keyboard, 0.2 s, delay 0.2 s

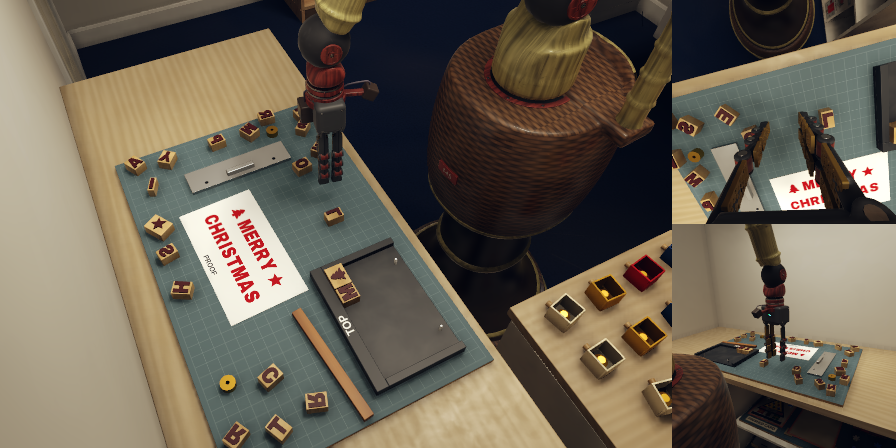R -17 802 743, 0 100 -1, 26 -1 -97, 43. Base. Camera 887, 0 80 60, 100 0 0

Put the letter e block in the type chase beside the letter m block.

> a5 f7 w33 e13
